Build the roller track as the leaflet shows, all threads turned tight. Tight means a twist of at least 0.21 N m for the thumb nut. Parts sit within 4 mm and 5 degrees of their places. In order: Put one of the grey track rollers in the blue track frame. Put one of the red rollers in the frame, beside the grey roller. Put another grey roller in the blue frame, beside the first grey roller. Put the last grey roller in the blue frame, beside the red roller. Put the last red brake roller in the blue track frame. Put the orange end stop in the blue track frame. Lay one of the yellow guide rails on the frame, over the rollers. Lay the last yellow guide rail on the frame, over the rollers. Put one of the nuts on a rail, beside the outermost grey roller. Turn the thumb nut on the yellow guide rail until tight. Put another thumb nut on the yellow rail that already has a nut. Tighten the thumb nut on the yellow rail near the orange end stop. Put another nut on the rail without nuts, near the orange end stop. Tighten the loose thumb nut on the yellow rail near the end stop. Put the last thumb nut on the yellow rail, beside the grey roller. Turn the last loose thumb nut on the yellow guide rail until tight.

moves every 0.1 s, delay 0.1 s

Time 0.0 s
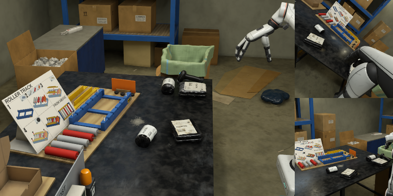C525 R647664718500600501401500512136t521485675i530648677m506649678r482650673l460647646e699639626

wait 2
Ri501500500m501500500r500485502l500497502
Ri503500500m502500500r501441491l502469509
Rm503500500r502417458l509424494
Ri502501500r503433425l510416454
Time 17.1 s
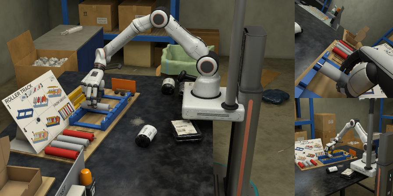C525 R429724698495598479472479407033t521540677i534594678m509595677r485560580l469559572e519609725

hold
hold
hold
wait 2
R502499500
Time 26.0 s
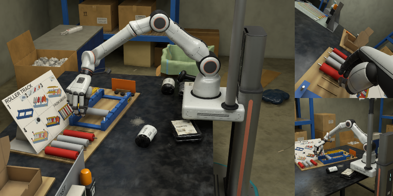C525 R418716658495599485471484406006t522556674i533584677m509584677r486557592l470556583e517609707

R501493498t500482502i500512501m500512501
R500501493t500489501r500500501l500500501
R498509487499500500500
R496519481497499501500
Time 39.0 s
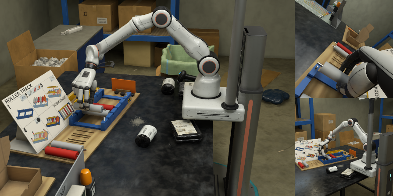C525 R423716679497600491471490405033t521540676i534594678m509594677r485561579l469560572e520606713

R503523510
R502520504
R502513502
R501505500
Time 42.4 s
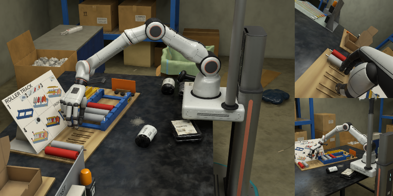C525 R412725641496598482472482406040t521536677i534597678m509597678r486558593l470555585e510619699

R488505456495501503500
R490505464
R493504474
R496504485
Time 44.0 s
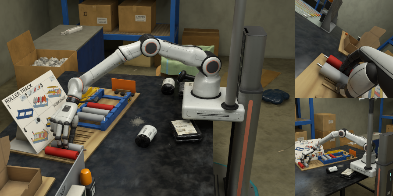C525 R406737616493597477472476407040t521536677i534597678m509597678r486557594l470555585e504636688

hold
Rt500499500
hold
Rt500503500
Rt500509500
Rt500501500
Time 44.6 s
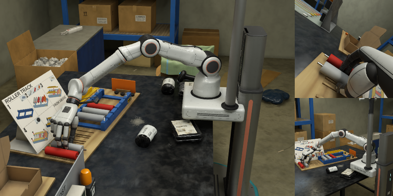C525 R405738616493597477472476407039t521537677i534598678m509597678r486557594l470555585e503637688

Rt501505498i499496499m500496499r500500499l500501498
Rt501514495i499490498m500491497r500500496l501500496
Rt502523493i498487497m499488496r500500496l501501496
R501497501r500500496l501501496
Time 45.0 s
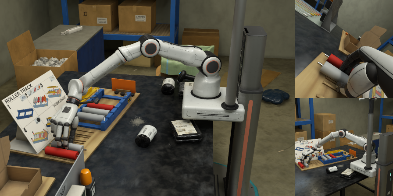C525 R405738616493597477472476407034t521541676i534596678m509596678r486557592l470556583e503637688

R501493501m499489496r500500496l501501496
R501485501r500501496
R502472504t502523493r500501496l500501497
R504462509r500501496l500501497
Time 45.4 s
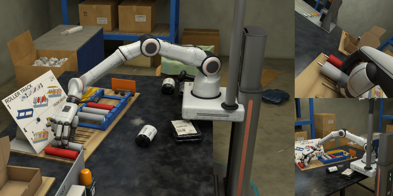C525 R406736617493597477472476407033t521541676i533595678m508595677r486557586l470557578e504635689

R507460521
R511465534i499489497r500501496l500501497
R514476544
R515486549
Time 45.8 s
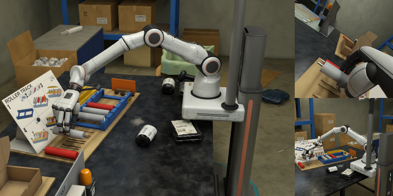C525 R408721625492597477472475407033t521541676i533595678m508595677r486558582l470558574e509623693

R516493552r499502499l500501499
R516496553
R516498552
R516499552502500498500
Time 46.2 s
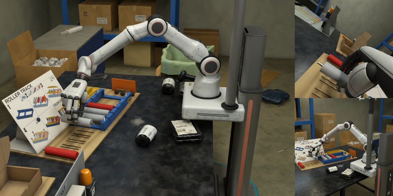C525 R414717647492597476472475407033t521541676i533595678m508595677r486560580l469559572e514613703

R516498552
R517498552
R516498552501499499500
R516498553
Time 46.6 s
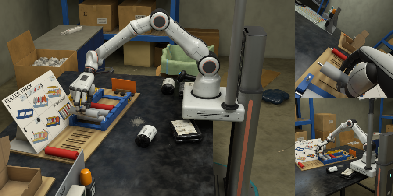C525 R420717669492597478472476407033t521541676i533595678m508595677r486560580l469559572e518608713

R516498553
R516499552
R516498552501500499500
R516498553
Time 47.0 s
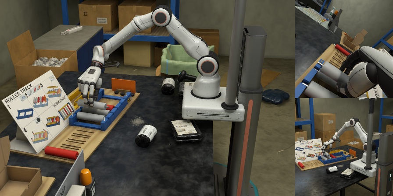C525 R427717691492597478472477407033t521541676i533595678m508595677r486560580l469559572e522606722

R516499553
R516501553502499498500
R516505550
R514509545501500499500
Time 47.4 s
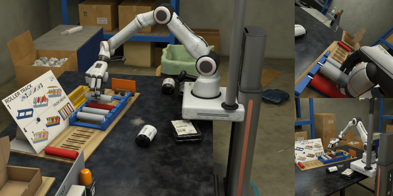C525 R433716714493597479472478407033t521541676i533595678m508595677r486560580l469559572e525605731

R511515535t501522494r500501499
R507518523
R505517512
R502511505
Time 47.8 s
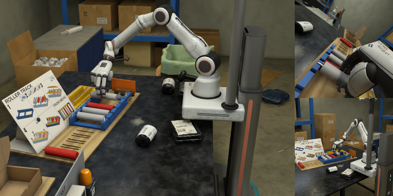C525 R438722729493598479472478407033t521541676i533595678m508595677r486561579l469559572e524609739

R501504501
hold
hold
hold
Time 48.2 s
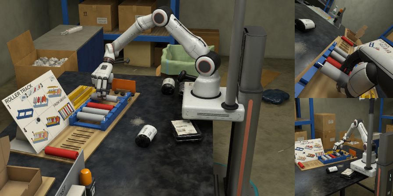C525 R438726731494598480472479406033t521541676i533595678m508595677r486561579l469559572e523611740

hold
R501499499
hold
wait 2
R501503499
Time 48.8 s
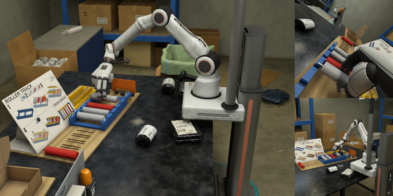C525 R438726730494598480472479406033t521541676i533595678m508595677r486561579l469559572e523611740

R502508499500500499500
R503513500
R502515501500499499500
R501512501
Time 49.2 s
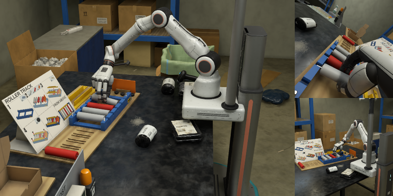C525 R439730730495598480472479406032t520541676i533594677m509596677r486561579l469559572e522612740

R501509499
R501502500
hold
hold
R501499500
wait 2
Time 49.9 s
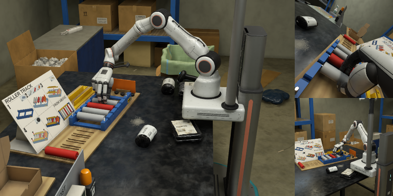C525 R439733730496598480472479406032t521542676i533595677m508595677r486561579l469559572e520614741

hold
R501498500
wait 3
R501499500t501516496i500492498m500492498
Rt500505499i500498500m500498500
Rt500499500i500501500m500501500
Rt500499500i499501500m500501500
Rt500499500i500501500m500501500
Rr501500500l499500500
hold
R501495499m500500499
R500489498r499500500l501500500
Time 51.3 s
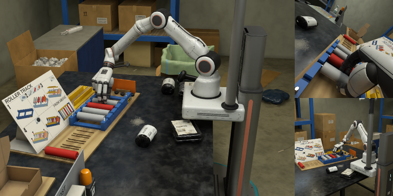C525 R439733730496598480472479406036t521539676i533597678m509597678r487561579l468559572e520614741

R499479494
R497474486t500497500i500499500m500499501r499500504l501500502
R493475472m500500501r500498505l502496505
R489482459i500501500r500497510l501498505
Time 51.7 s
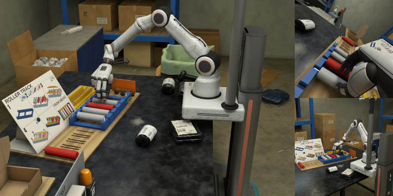C525 R438725727495598480472479406037t521539676i533597678m509597677r486560580l468559573e523610738

R487490452i500501500l501498508
R487497451t501499500r500500505
R487500449m500501500r500500503l501499505
R487501449r500500503
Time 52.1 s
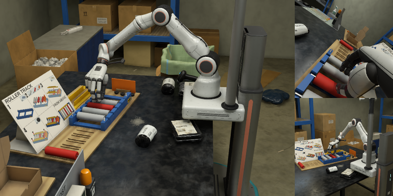C525 R432720708496598480472480406039t521536676i533597678m509597678r486558590l469556582e522607729

R486501450l500500502
R486501450l500500501
R486501451499501502500
R486501449
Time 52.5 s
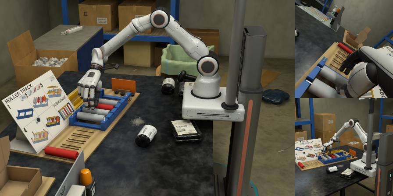C525 R426721686497598480472480406040t521536676i533597678m509597678r486558593l469556584e519608720

R486502449
R486502449
R486501450
R486501451
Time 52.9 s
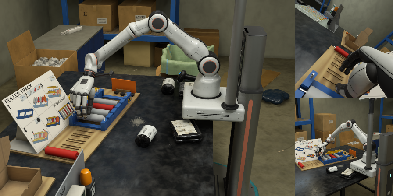C525 R420722664496598480472480406040t522536676i533597678m509598678r486558593l470556584e515611710

R486501450
R486502451r500499501
R486501451
R486501450
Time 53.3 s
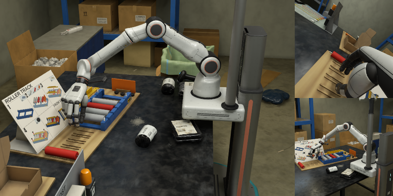C525 R414723642496598480472480406040t522536676i533597678m509598678r486557593l470556584e511618700

R486501450
R486502450
R486504453
R487506456499500502500
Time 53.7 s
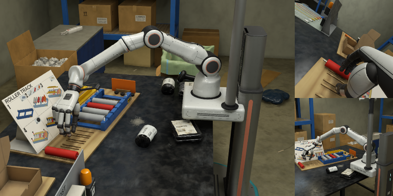C525 R408724620496598480472480406040t522536676i533597678m509598678r486557594l470556584e507627690

R489508465
R492510475
R495510487499501502500
R498508495
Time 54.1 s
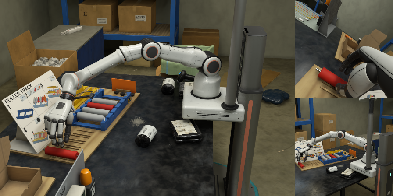C525 R403727603495598480472480406040t522536676i533597678m509598678r486557594l470556584e504641682

hold
hold
hold
hold
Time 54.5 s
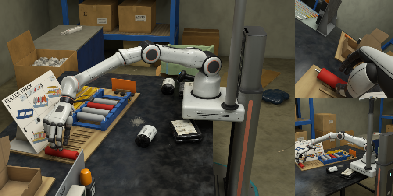C525 R403730602494598480472479406040t522536676i533597678m509598678r486557594l470556584e504642682

hold
R501499502
hold
hold
R500499501
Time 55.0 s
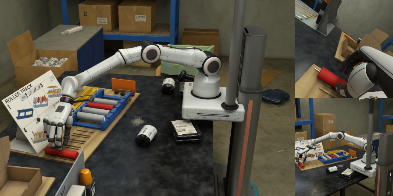C525 R402730602494598480472479406040t522536676i533597678m509598678r486557594l470556584e504642682

R499503501
R498509501
R499515501
R500517501
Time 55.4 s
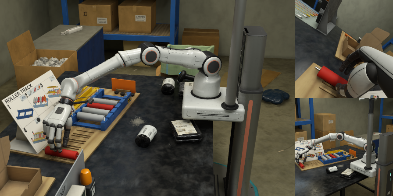C525 R401733602494598480472479406040t522536676i533597678m509598678r486557594l470556584e503645682

R501514501
R501509501
hold
hold
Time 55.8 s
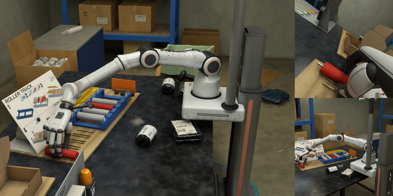C525 R401739602494598480472479406040t522536676i533597678m509598678r486557594l470556584e502649681

hold
Rt500504500i500496500m500495500
Rt500510500i500490500m500489500
Rt500507500i500489500m500489500
Rt500507498i499498499m500498498r500501498l501500499
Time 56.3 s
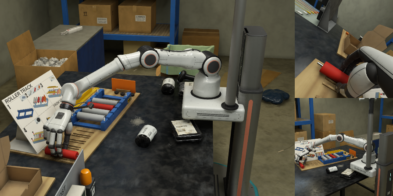C525 R401738602494598479472479406035t522538677i534594678m509594678r486557594l470556584e502649681

Rt501518495i499496497m500496496r500500496l501500496
Rt502526492i498492496m500492495r500500496
R501496501i499490497r500500496l501501496
R501489500t502524493i499487497m499487496r500500496l501501496
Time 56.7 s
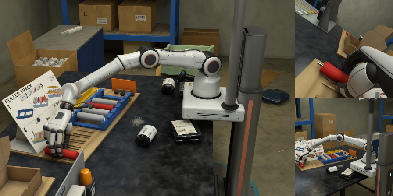C525 R401739602494598480472479406034t522539676i534595678m509595678r486557591l470556581e502649681

R501477502r500500496
R503464507r500501496l500501497
R506458518i498488497r500501496l500501497
R510461531
